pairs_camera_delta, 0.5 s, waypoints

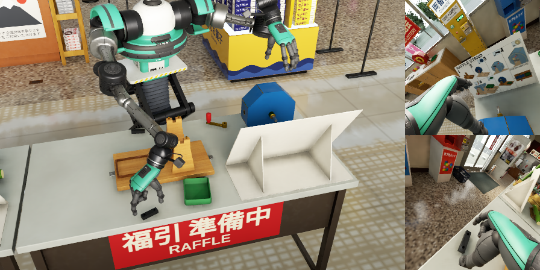R -174 226 1278, 7 87 48, -81 33 -48, 54, tips 15 -1 124, 16 94 125, 6 43 74, -10 40 66, -21 39 59. L 272 -265 1457, 1 82 57, -52 -48 70, 96, tips 15 12 123, 21 -106 124, 4 -106 125, -13 -107 122, -28 -104 102. Base. Camera 951, -1 -82 -57

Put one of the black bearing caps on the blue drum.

R: position x=+1 y=+25 z=+19 rotation rx=-2.6 ry=+1.2 rz=-2.1 grip=-1 middle middle_x=+0 middle_y=+0 middle_z=+0 ring ring_x=+0 ring_y=+0 ring_z=+0 little little_x=+0 little_y=+0 little_z=+0 | L: position x=+0 y=+0 z=+0 | base forward=+0 left=+0 turn_left=+0.0
